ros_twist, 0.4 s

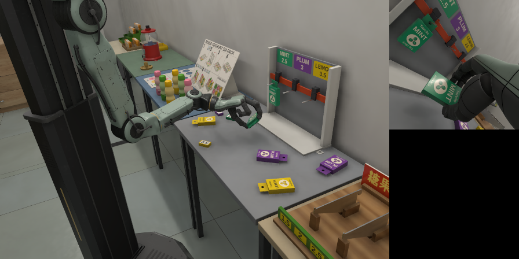R 420 459 96, 67 6 -74, 71 25 66, 51, tips 20 20 149, 31 90 150, 9 90 150, -13 50 69. Base. Camera 808 -652 715, -45 75 -48, 88 47 -10

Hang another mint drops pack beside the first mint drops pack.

twist: {linear: {x: 0.003, y: 0.065, z: 0.058}, angular: {x: -0.18, y: -0.85, z: 0.58}}
gripper: {position: 0.036}
thumb: {thumb_x: 0.000, thumb_y: 0.000, thumb_z: 0.000}
index: {index_x: 0.000, index_y: 0.000, index_z: 0.000}
middle: {middle_x: 0.000, middle_y: 0.000, middle_z: 0.000}
ring: {ring_x: 0.000, ring_y: 0.000, ring_z: 0.000}
cmd_vel: {linear: {x: 0.000, y: 0.000}, angular: {z: 0.000}}
